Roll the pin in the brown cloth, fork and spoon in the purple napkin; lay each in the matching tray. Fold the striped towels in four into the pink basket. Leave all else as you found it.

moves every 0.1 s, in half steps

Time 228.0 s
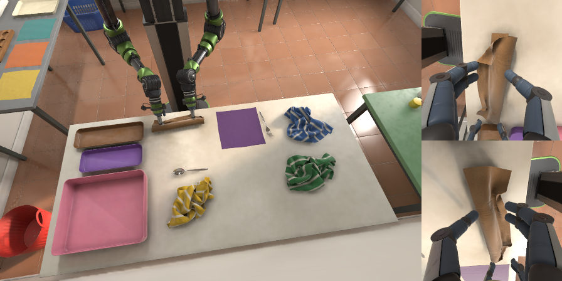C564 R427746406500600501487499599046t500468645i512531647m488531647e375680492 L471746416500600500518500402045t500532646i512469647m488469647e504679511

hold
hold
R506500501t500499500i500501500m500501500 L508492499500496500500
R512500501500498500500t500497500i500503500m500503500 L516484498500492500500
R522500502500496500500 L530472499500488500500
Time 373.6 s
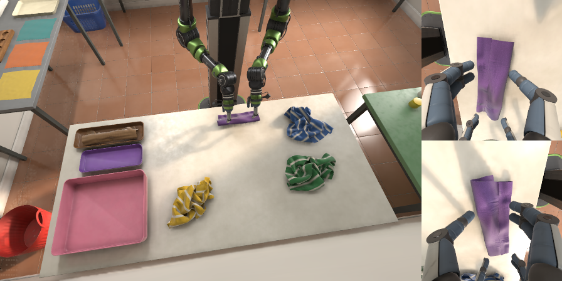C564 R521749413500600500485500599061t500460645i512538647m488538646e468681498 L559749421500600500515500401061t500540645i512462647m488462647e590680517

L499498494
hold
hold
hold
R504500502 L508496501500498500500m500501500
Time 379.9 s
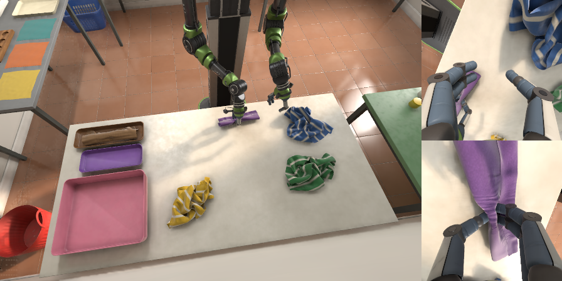C564 R537759411500600506483494598002t500492641i512512644m488511644e477682487 L591735420500600500563500422051t500534646i512466647m488466647e586680520

Rt500504499i500495499m500496499
R496506504502500502500t500500501i500498500m500499500
Rt500498502i500499500m500501501
hold
hold
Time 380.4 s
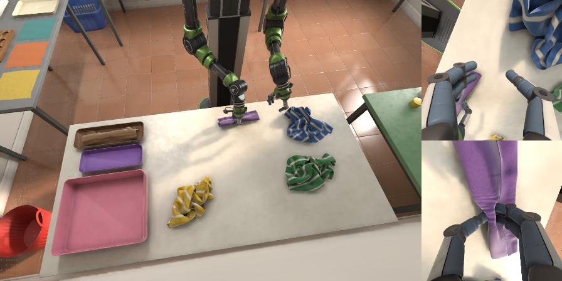C564 R537759411499600507483493598005t500490643i512512645m488511645e477682486 L591735420500600500563500422051t500534646i512466647m488466647e586680520

R496506504502500500500t500501500m500499500
hold
hold
hold
hold
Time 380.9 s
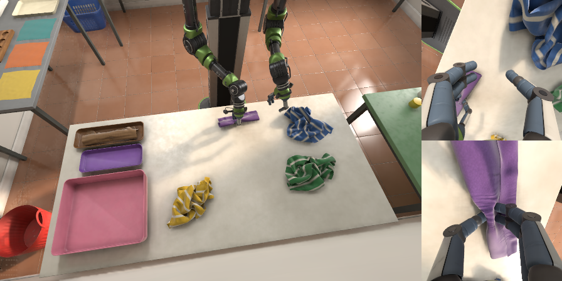C564 R536759411499600508483492598007t500488644i512512645m488512645e477682486 L591735420500600500563500422051t500534646i512466647m488466647e586680520

hold
hold
R496502504
R496500504
R498496504
R498492504
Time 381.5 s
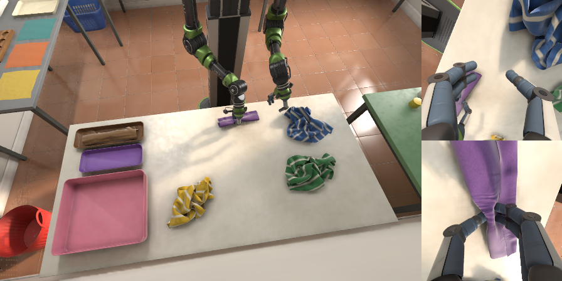C564 R536759412499600508483492598006t500488644i512512645m488512645e477682486 L591735420500600500563500422051t500534646i512466647m488466647e586680520

R498490502t500503499i500497499
R498486502t500504499i500497499m500497499
R498486502i500496499m500497499
R500486502t500505498i500496499m500496499
R500486500t500505498i500495499m500496499
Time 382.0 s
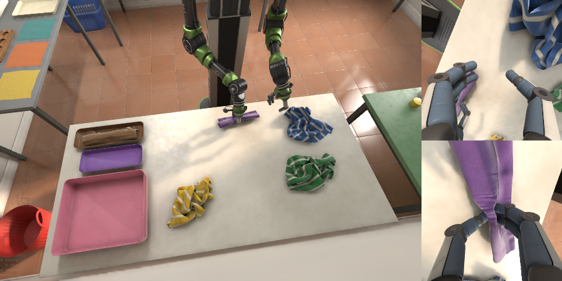C564 R536757412499600508483492598002t500491643i512510645m488510645e477682487 L591735420500600500563500422051t500534646i512466647m488466647e586680520

R500486500t500506498i500495499m500495499
R500488500t500506498i500495499m500495499
R500492502t500506497i500495498m500495498
Rt500507497i500493498m500494498
Rt500508496i500493497m500493497
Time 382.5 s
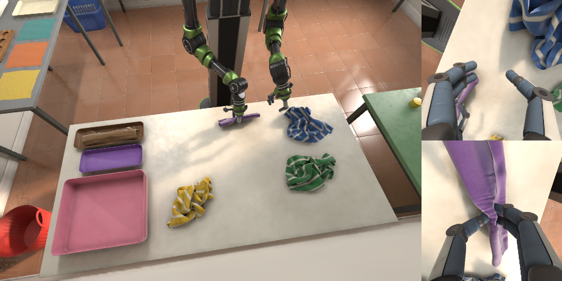C564 R536755412499600508483492598000t500494643i512508645m488508645e476682487 L591735420500600500563500422051t500534646i512466647m488466647e586680520

Rt500509496i500492497
Rm500492497
Rt500510495i500491496
Rt500511495m500491496
hold
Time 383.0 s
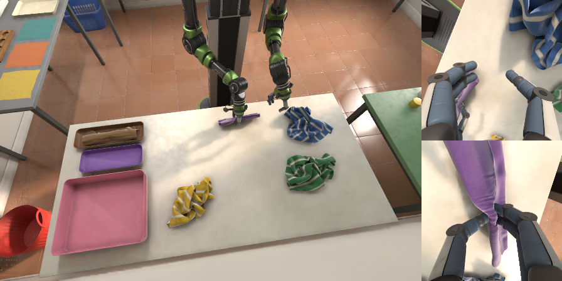C564 R536755412499600508483492598000t500494642i512507645m488507645e476682487 L591735420500600500563500422051t500534646i512466647m488466647e586680520

hold
hold
R498496502
R498494500498502500500
R498488500498502502500
